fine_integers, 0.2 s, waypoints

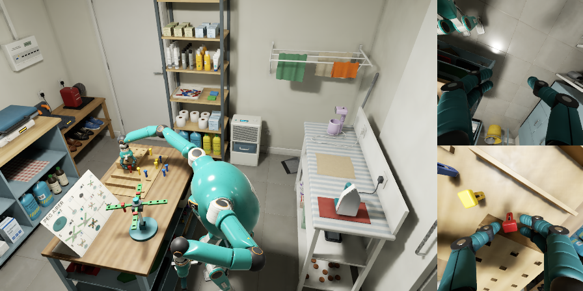R 514 -597 895, 0 0 -100, 100 6 0, 32, tips 0 -25 146, 12 24 146, -12 24 146. L 295 465 1042, 1 1 -100, 16 99 1, 59, tips 0 39 145, 12 -37 146, -12 -37 146. Base. Camera 322 1119 2201, -23 -78 -58, -96 29 -2
51419,-59749,89529,21553,22813,58,3234,0,-2544,14572,1151,2396,14650,-1151,2405,14624,29492,46513,104178,2534,31218,130,5925,0,3887,14544,1152,-3746,14631,-1152,-3749,14629,0,0,0

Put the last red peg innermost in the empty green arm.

51390,-59844,89529,21556,22812,60,2212,0,-1944,14572,1151,1896,14650,-1152,2005,14624,29490,46513,104178,2535,31220,130,5971,0,3909,14546,1152,-3777,14634,-1151,-3780,14633,-13,0,-1
